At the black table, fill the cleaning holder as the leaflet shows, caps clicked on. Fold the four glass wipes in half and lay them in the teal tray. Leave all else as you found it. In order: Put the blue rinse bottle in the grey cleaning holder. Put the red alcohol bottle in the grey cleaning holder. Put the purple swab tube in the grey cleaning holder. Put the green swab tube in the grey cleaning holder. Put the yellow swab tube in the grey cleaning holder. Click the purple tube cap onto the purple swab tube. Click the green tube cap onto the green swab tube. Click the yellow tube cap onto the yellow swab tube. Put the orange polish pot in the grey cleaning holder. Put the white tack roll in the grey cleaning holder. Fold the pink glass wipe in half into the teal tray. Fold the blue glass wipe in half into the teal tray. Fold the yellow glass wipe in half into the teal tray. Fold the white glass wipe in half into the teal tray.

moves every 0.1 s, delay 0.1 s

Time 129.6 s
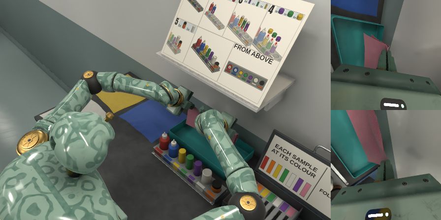C541 R567693440553569550550428548002e554662343 L531694479552570549550428548002e432658471

R503500502500500500500 L503500502500500500500
R506501504499500501500 L505501504499500501500
R508502507 L508502506
R510504509499500501500 L511502509499500501500
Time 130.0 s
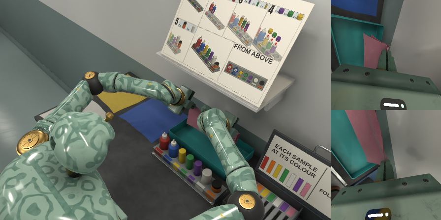C541 R570694443552570549551429549002e553663345 L533695481551571548551430549002e434659470

R512504510499500501500 L512502511499500501500
R512504510499500501500 L512503510499500501500
R512504510499500502500 L512503510499500501500
R512504510499500502500 L512504510499500501500
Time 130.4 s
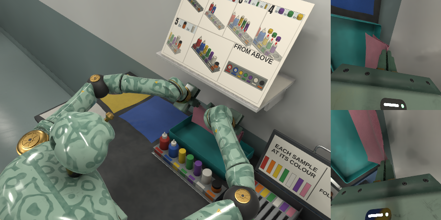C541 R575696447550573547553432551002e551665350 L539697485549574547553432551002e439661468

R511505509499500501500 L511505510499500501500
R510508509499500502500 L511507510499500502500
R510509509498500502500 L510508509498500502500
R509511507497500502500 L508510507497500502500
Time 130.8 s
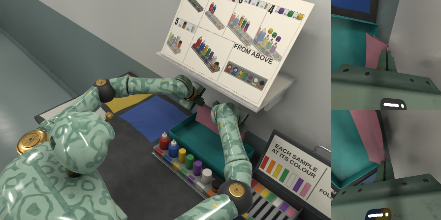C541 R580700452547576544555435553002e548666356 L544701490547577544555436553002e445664464

R507513506497500503500 L506513506497500503500
R504515504497500504500 L505514504497500504500
R502515502497500504500 L503515502497500504500
R497513497497500504500 L497513497497500504500
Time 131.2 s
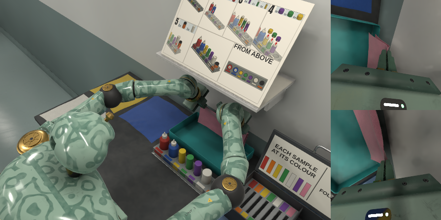C541 R583707454543581540558441556002e545669361 L546707492542582540559442556002e451667461

R491511492497500504500 L491511492497500504500
R489510489496500504500 L487510490497500504500
R488510489496500504500 L488510488496500504500
R488511489496500504500 L488511489495499504500
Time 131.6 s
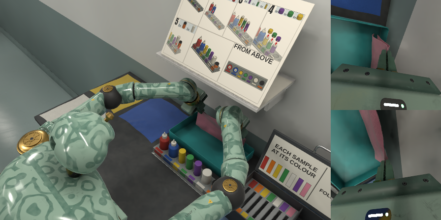C541 R579711451539585537561447558002e546670360 L542712489538585536562447558002e449668462

R488511488496500504500 L488511489496500505500
R488511488495500505500 L488512489496500505500
R489511489495500506500 L488512490495500505500e498499502
R490511491495500505500 L490510491495500505500
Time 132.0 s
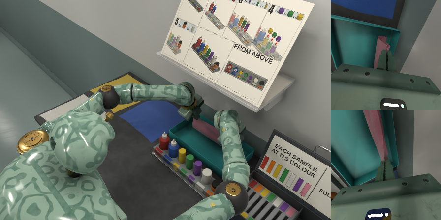C541 R574717445532590530565456562002e548671357 L537718483531590530565457562002e447669464

R491509492496500504500 L491508492496500504500
R493506494497500503500 L493506494497500503500
R496503497 L496503496498500502500
R498501498499500501500 L498501498
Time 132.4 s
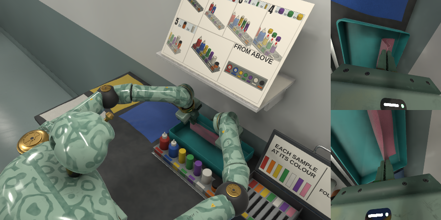C541 R571721443528592526567462564002e548672356 L534721481527593525567463564002e446670464

R499499499
hold
hold
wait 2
R498501498 L499501498500500501500
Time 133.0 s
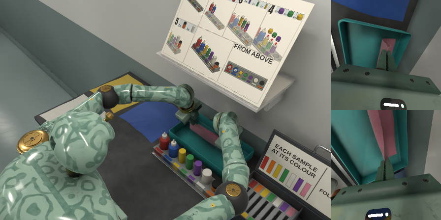C541 R571721443528593526567462564002e548672357 L534721481527593525567463564002e446670464

R497503497499500501500 L497503497499500502500
R496505496498500503500 L495505496498500502500
R494508495497500504500 L493508495497500503500
R492510493496500504500 L492511493496500505500
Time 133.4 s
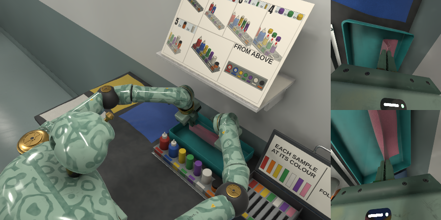C541 R569723441524594523568466565002e548673356 L532724479524594523568467565002e446671465

R491512491495500505500 L491512492495500505500
R491513491495500505500 L491512491495500505500
R491512492495500505500 L491512492495500505500
R492512492495500505500 L492513492495500505500
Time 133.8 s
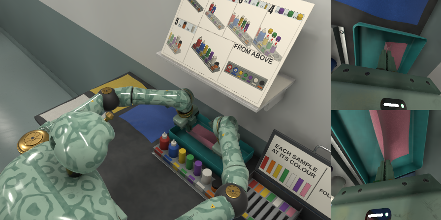C541 R566729437518597516570476567002e548674357 L529729476517597516570477567002e447673464

R492512492496500505500 L492513492496500505500
R492512493496500505500 L492511493496500505500
R494510494496500504500 L493509494496500505500
R495506496497500503500 L495507496
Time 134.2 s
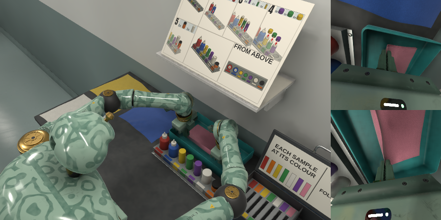C541 R563734435511599510572485568002e548676358 L526735473510599509572486568002e448676464

R497503497 L497504497499500502500
hold
R500500499
hold
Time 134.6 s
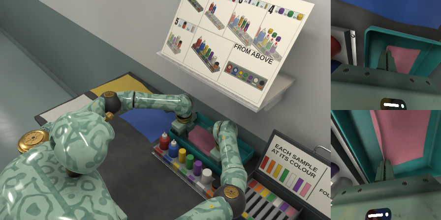C541 R562735434510599509572487568002e548677358 L525736472508599508572488568002e448676463

hold
R500499500500500500510 L499499500500500499510
R500499500500500500508 L499499500500500499508
hold
R499499499
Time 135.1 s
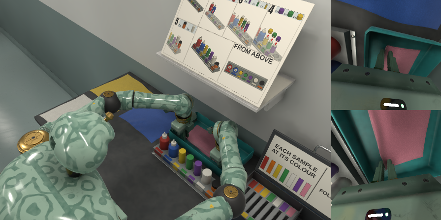C541 R562735434510599509572487568010e548677358 L525736472509599508572488568010e447676464

R499499499500500500510 L500500499500500500510
hold
hold
hold
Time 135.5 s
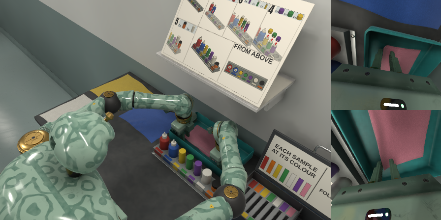C541 R562735434510599509572487568020e548677358 L525736472509599508572488568020e447676464

R500499500500500500506 L499499500500500500506
hold
hold
L500499499
hold
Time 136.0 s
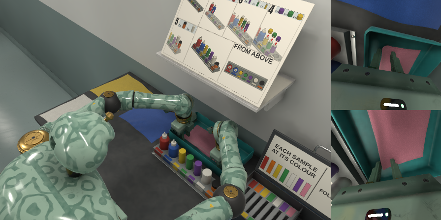C541 R562735434510599508572487568026e547677358 L525736472509599508572488568026e447676464

hold
hold
R499497499 L499496500
R499493499500500500503 L500492500500500500503
R499487500501500499500 L500487499
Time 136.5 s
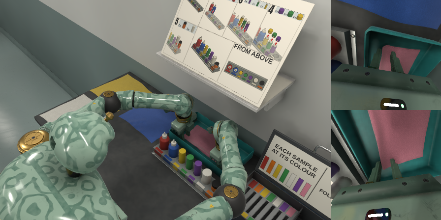C541 R562735434510599508572487568026e548677358 L525735472509599508572488568026e447676464

R499481500501500499507 L500482498501500499510
R499477499502500497500 L499478499503500497500
R498476499504500495507 L499475499504500495507
R498478499505500495500e506493490 L499477499504500495500
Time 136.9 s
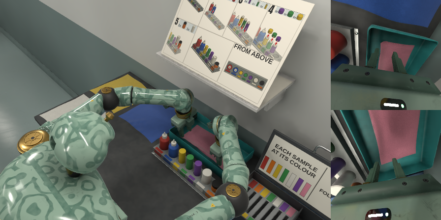C541 R562725434514598512571481568043e549671355 L525725472513598512571482568043e445671465

R499480499504500496500e504495493 L499481499504500496503
R500487500502500497500 L499488499503500497500
R500492500502500498500 L499492500
L500496499
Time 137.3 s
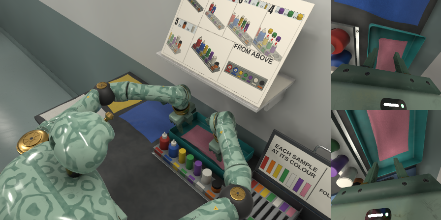C541 R562719434519597517570475567043e551669352 L525719472518597516570476567046e442668467

R500498499500500500503 L500498499501500500500
hold
R499499500
hold
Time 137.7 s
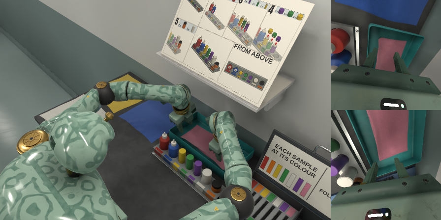C541 R562719434519597517570475567046e551669352 L525719472518597517570475567046e442667467

hold
hold
B500506500
B500516500
B500527500
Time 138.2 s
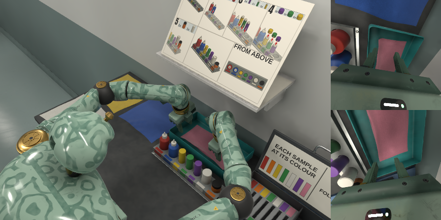C541 R560719436519597517570475567046e548669355 L523719474517597517570475567046e440667469

B500537501
B500547500
B500554500
B500559501
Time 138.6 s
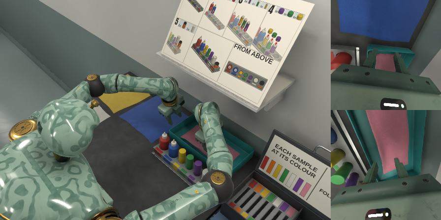C541 R546719451519597517570475567046e535669369 L509719489518597517570475567046e426667484

B500563501
B500565501
B500564501
B500561500
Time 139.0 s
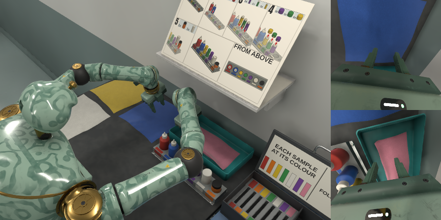C541 R526719472519597517570475567046e515669390 L489719509518597517570475567046e407667504

B500554500
L501499498500500500500 B500548501
B500539501
B500529500
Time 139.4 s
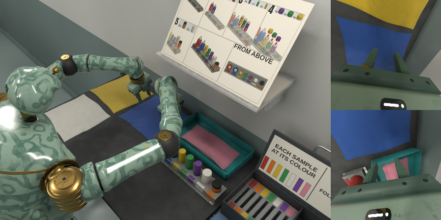C541 R511719488519597517570475567046e500669406 L474719525518597517570475567046e392667519

B500518500
hold
hold
hold
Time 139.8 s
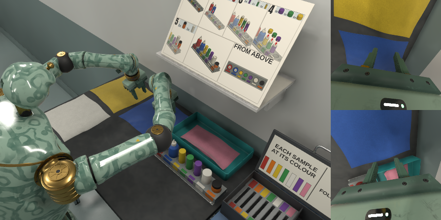C541 R508719491519597517570475567046e497669409 L471719528518597517570475567046e389667523

hold
hold
hold
hold
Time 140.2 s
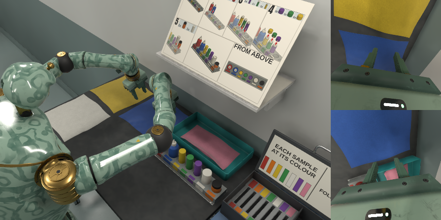C541 R508719491519597517570475567046e497669409 L471719528518597517570475567046e389667523

hold
R499502500499500501500 L499501500499500501500
R500505499498500502500 L499504499498500502500
R500510499497500503500 L500510499497500503500
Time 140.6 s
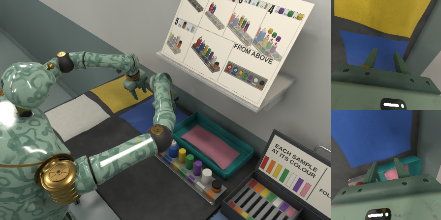C541 R508720490517597516570477567046e497670410 L471720528516597515570478568046e389668522

R501514499496500504500 L500514500496500504500
R500518500494500506500 L500517500495499506500
R500520500494499507500 L500519499494499507500
R501521499494499507500 L499520500493500507500
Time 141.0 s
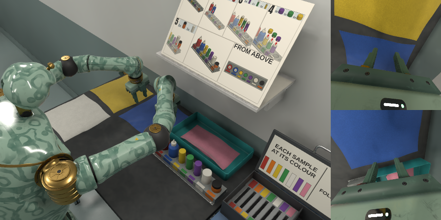C541 R508728490509599507571489569046e494673415 L471728528508599508571489569046e394672519

R501521499494500507500 L499520500494500507500
R500519500495500505500 L500519499496500505500
R500517500 L500517499498500502500
R500511500499500501500 L500511500
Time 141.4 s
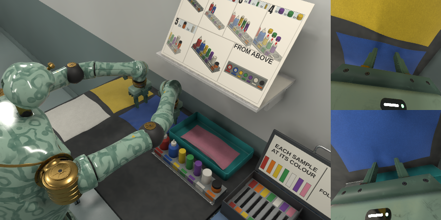C541 R509737490501600500572499570046e490677420 L471737528500600500572500570046e400678514

R500506499500500500500 L499506500500500500500
R499503499 L499502500
hold
hold
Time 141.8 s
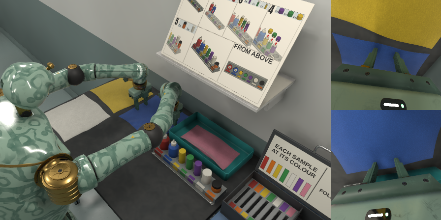C541 R509738490501600500572499570046e489678421 L471738528500600500572500570046e400679514

R499502500 L500501500
R499501500500500500493 L500501500500500500494
hold
L500501500
hold
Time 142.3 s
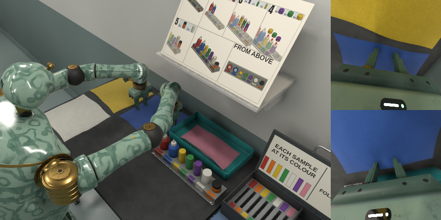C541 R509738490501600500572499570040e489678421 L471738528500600499572500570040e400679514

R500501500500500500495 L500501500500500500494
hold
hold
R500501499500500500495 L500501500501500500495
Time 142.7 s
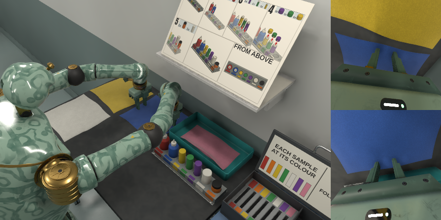C541 R509738490501600500572499570035e489678421 L471738528500600499572501570035e400679514

hold
hold
R500501500500500500494 L500501500500500499495
hold
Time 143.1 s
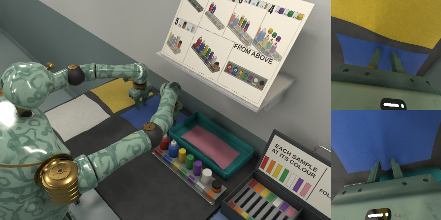C541 R509738490501600500572499570024e489678421 L471738527500600500572501570025e400679514

hold
hold
R500501500500500500495 L501501501500500500494
hold
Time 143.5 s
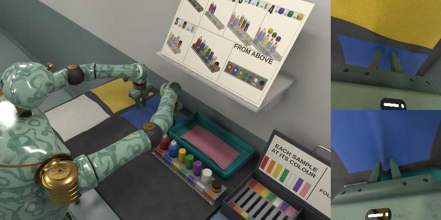C541 R509738490501600500572499570020e489678421 L471738528500600499572501570020e400679514

L500501500
hold
R500501499500500500495 L500501500501500500495
hold
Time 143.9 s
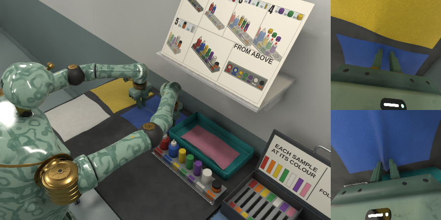C541 R509738490501600500571499570015e489678421 L471738528500600500572500570015e400679514

hold
hold
R500501500500500500495 L500501500500500500495
hold
hold
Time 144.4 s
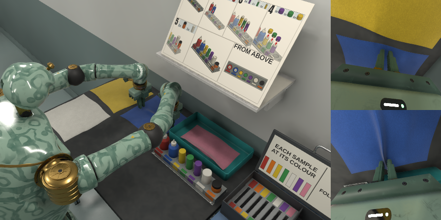C541 R509738490501600500571499570010e489678421 L471738528500600500572500570010e400679514

hold
R500501499500500500497 L500501500500500499497
hold
hold
hold
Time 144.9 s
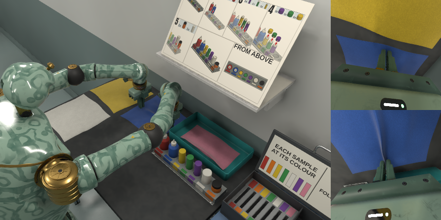C541 R509738490501600500571499570005e489678421 L471738528500600500572500570004e400679514

R500501500500500500495 L500501500500500500495
hold
hold
hold
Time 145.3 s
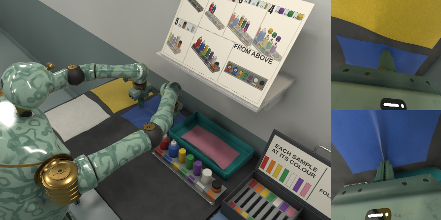C541 R509738490501600500571499570002e489678421 L471738528500600500572500570000e400679514

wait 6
L500501500500500500530
L500501501
hold
hold
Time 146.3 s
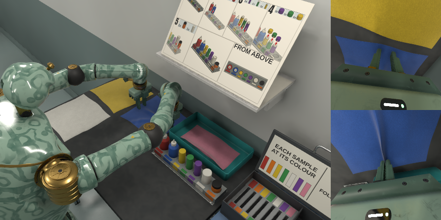C541 R509738490501600500571499570002e489678421 L471738528500600500572500570030e400679514

L499501500500500500516
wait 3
L499502499
L499503499
L499504500
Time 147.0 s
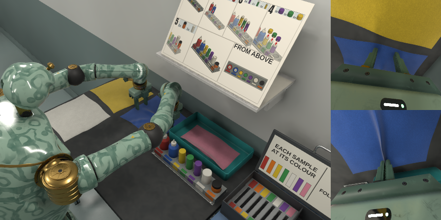C541 R509738490501600500571499570002e489678421 L471738528500600500572500570045e400679514

L499505500
hold
hold
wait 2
L499505499501500500495
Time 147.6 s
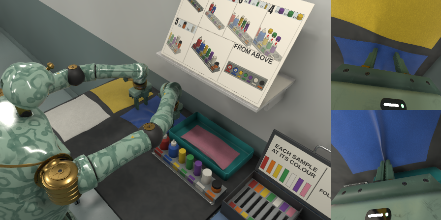C541 R509738490501600500571499570002e489678421 L471738528500600499572500570045e400679514

hold
hold
L500505501500500500500
L500505501500500500494
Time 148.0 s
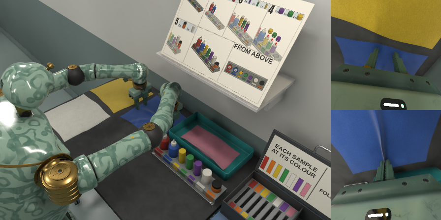C541 R509738490501600500571499570002e489678421 L471738528500600500572500570040e400679514

hold
hold
hold
L500505501501500499494
hold
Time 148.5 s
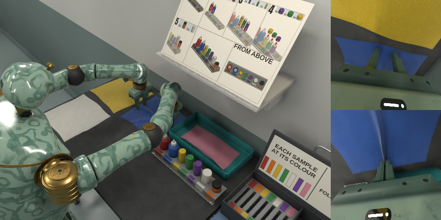C541 R509738490501600500571499570002e489678421 L471738528500600500572500570030e400679514

L501505501500500500500
hold
R500501500 L501505501501500500495
hold
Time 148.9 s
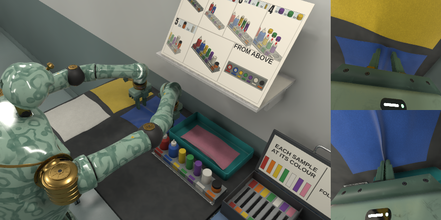C541 R509738490501600500571499570002e489678421 L471738528499600500572501570026e400679513

L500505501
hold
L500505501500500499493
hold
hold
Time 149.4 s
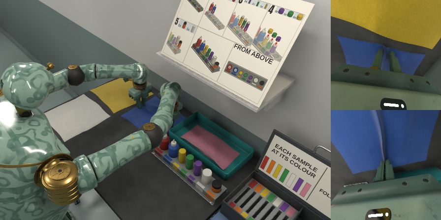C541 R509738490501600500571499570002e489678421 L471738528500600499572500570020e400679514

hold
L500505501501500500495
hold
hold
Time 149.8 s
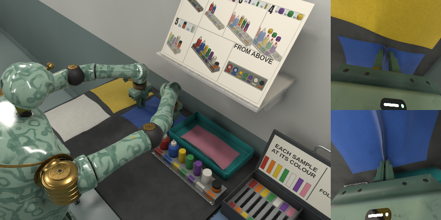C541 R509738490501600500571499570002e489678421 L471738528500600500572500570016e400679514

hold
L500505501500500500494
hold
hold
hold
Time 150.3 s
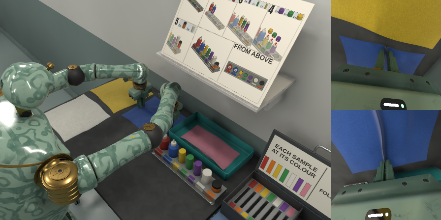C541 R509738490501600500571499570002e489678421 L471738528500600500572501570010e400679514

L500505501500500500497
hold
hold
hold
L500505501501500500495
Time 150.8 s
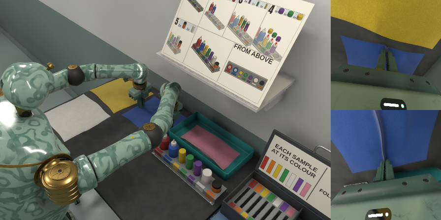C541 R509738490501600500571499570002e489678421 L471738528500600499572501570006e400679514

hold
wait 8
R500499500 L500502500
R500495500500500499500 L500499500501500499500
R500488500501500498500 L500491500501500498500
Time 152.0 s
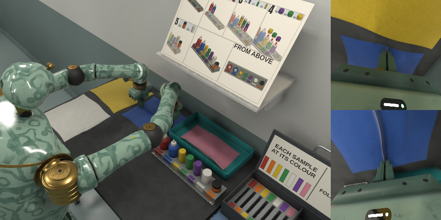C541 R509737490501600500571499570002e490677420 L471738528500600500572500570002e400679514

R500482499503500497500 L500483500502499497500
R500477499504500496500 L499477499503499496500
R499476499505500495500 L499476498505500495500
R499477499506500494500 L499477499506501494500e486483511
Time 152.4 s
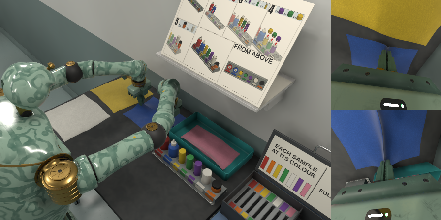C541 R509729490507600505571492570002e493672415 L471731528505600505571493570002e395674518

R500480499506500493500 L499478499506500494500
R500480500506500493500 L500479499506500493500
R499480500506500494500 L500479500506500493500
R499479500507500494500 L499479500506500493500
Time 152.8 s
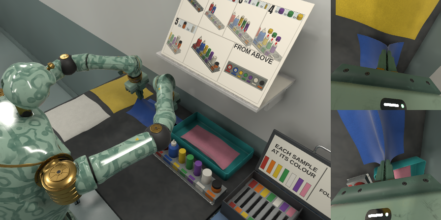C541 R509720490517598515570478568002e497668409 L471721528515598514570479568002e390668522

R500479499507500493500 L499480499506500493500
R500481500506500493500 L500480500506500493500
R501481501506500493500 L501480501507500494500
R502482501506500493500e503497493 L502481501507501493500
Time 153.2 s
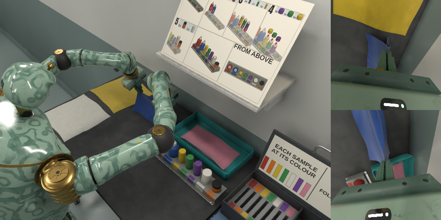C541 R509712490525594523567466566002e499666406 L471713528524595522567467566002e386664524

R503484502506501493500 L502483502507501493500
R503485503507501493500 L503484504506500493500
R504485504507500493500 L505485504506500493500
R505485504506500493500 L506485504507500493500
